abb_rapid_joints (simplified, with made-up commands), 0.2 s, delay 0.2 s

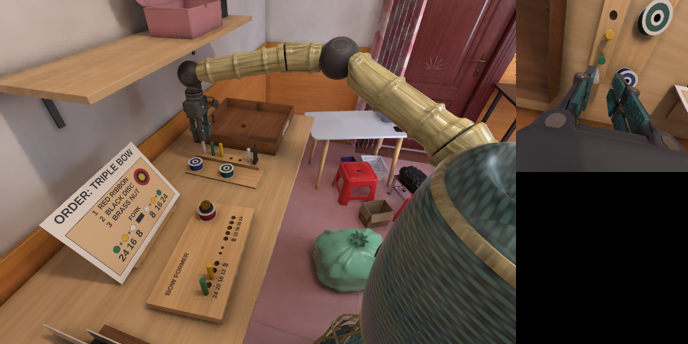R joints 110 9 60 58 -58 -80 11, 939 18 126, -2 0 -100, -50 87 1, 30. Torso joints 555. Base. Camera 125 431 646, 59 -51 -63, -66 -75 -2
MoveAbsJ [110.2,9.0,60.1,58.3,-58.0,-80.2,11.0], v10, fine, tool0;
g_MoveTo 29.9;
Set_torso [555.2];
Set_base [0.0,0.0,0.0];

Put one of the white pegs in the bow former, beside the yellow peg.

MoveAbsJ [109.3,8.4,59.7,56.4,-58.5,-79.8,9.9], v40, fine, tool0;
Set_base [-0.1,0.0,0.0];
